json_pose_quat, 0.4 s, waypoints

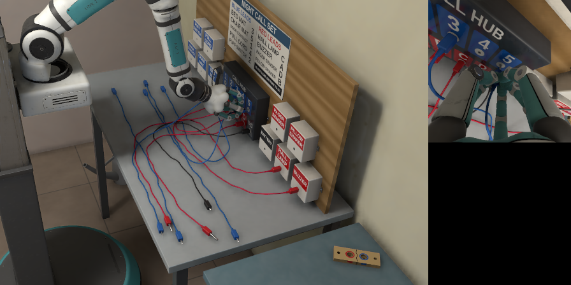R 670 -89 141, 84 -2 -54, -19 -94 -27, 4, tips 0 -8 141, 8 -2 141, 4 7 142, -4 13 143, -11 -11 144. Base. Camera -97 -1507 1201, 35 72 -60, 92 -40 5
{"arm": {"position": [0.670, -0.089, 0.141], "rotation": [0.072, -0.864, 0.152, -0.474], "gripper": 0.004, "thumb": [0.000, -0.008, 0.141], "index": [0.008, -0.002, 0.141], "middle": [0.004, 0.007, 0.142], "ring": [-0.004, 0.013, 0.143], "little": [-0.011, -0.011, 0.144]}, "base": [0.000, 0.000, 0.000]}

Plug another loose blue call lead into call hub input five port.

{"arm": {"position": [0.674, -0.088, 0.140], "gripper": 0.019, "thumb": [0.000, 0.010, 0.127], "index": [-0.019, 0.006, 0.117], "middle": [-0.013, -0.018, 0.115], "ring": [0.012, -0.017, 0.113], "little": [0.018, 0.011, 0.115]}}
